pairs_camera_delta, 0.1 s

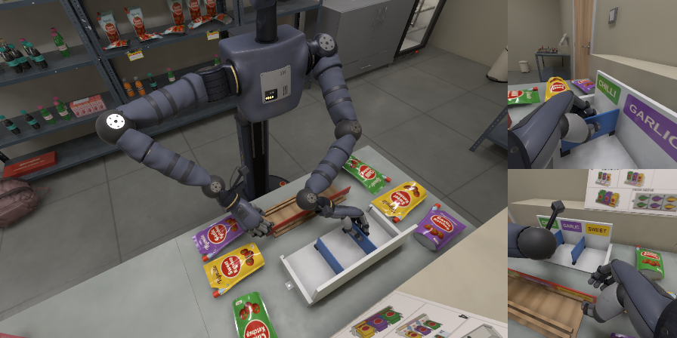R 43 172 826, 55 31 78, 48 65 -60, 35, tips 15 22 124, 21 72 126, 4 72 125, -13 72 122, -28 74 109. L 357 224 800, 46 88 11, -89 46 -4, 0, tips 17 -41 124, 22 -55 125, 3 -51 125, -12 -48 121, -27 -51 110. Base. Camera 1658, -5 -66 -75

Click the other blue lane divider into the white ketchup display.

R: position x=+0 y=+1 z=+0 grip=-1 thumb thumb_x=+0 thumb_y=+0 thumb_z=+0 index index_x=+0 index_y=+0 index_z=+0 ring ring_x=+0 ring_y=+0 ring_z=+0 little little_x=+0 little_y=+0 little_z=+0 | L: position x=+0 y=+3 z=+3 rotation rx=+0.2 ry=-0.1 rz=+0.1 thumb thumb_x=-4 thumb_y=-30 thumb_z=-16 index index_x=-3 index_y=+22 index_z=-12 middle middle_x=+2 middle_y=+8 middle_z=-4 ring ring_x=+1 ring_y=+5 ring_z=-2 little little_x=-1 little_y=-1 little_z=+0 | base forward=+0 left=+0 turn_left=+0.0
